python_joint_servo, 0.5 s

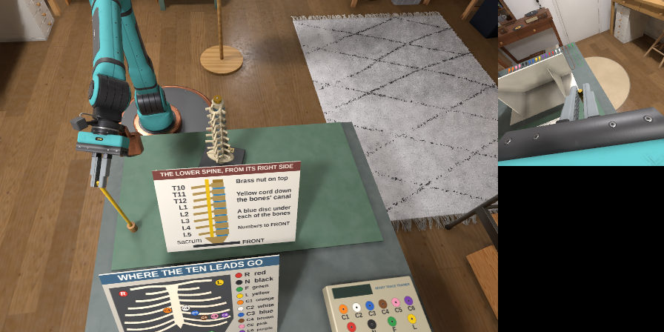R joints -50 -4 100 -35 29 -138, 589 527 323, 74 44 -50, 51 -86 -1, 9. Base. Camera 672 1024 989, -45 -29 -84, -60 80 4
arm.servo_j([-0.870, -0.063, 1.750, -0.619, 0.513, -2.407])
arm.gripper.move(0.009)
base.move(0.000, 0.000, 0.000)

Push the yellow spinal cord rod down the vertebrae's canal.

arm.servo_j([-0.980, -0.101, 1.604, -0.630, 0.744, -2.393])
arm.gripper.move(0.000)
